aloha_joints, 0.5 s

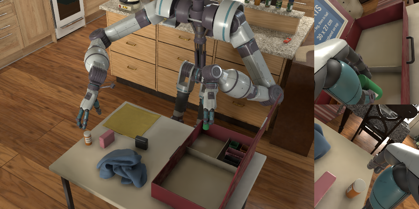R joints 59 50 -57 99 -141 66 -134, 749 -269 150, 0 0 -100, 100 0 0, 119, tips 21 -14 152, 30 130 154, 6 130 155. L joints 14 41 -15 142 11 -110 63, 459 289 193, 0 0 -100, -85 -53 1, 24, tips 22 -36 153, 30 -80 154, 6 -81 154. Torso joints 553. Base. Camera 1819 787 1360, -69 -41 -60, -52 86 1
[0.245, 0.718, -0.262, 2.482, 0.191, -1.920, 1.105, 0.21, 0.022, -0.036, 0.153, 0.030, -0.080, 0.154, 0.006, -0.081, 0.154, 1.029, 0.867, -0.988, 1.735, -2.459, 1.154, -2.339, 1.00, 0.021, -0.014, 0.152, 0.030, 0.130, 0.154, 0.006, 0.130, 0.155, 0.553, 0.000, 0.000, 0.000]

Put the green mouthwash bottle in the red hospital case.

[0.119, 0.744, -0.079, 2.480, 0.170, -1.981, 1.217, 0.08, 0.023, -0.051, 0.149, 0.030, -0.071, 0.152, 0.006, -0.075, 0.152, 1.030, 0.867, -0.988, 1.736, -2.459, 1.155, -2.339, 1.00, 0.021, -0.014, 0.152, 0.030, 0.130, 0.154, 0.006, 0.130, 0.155, 0.553, 0.000, 0.000, 0.000]
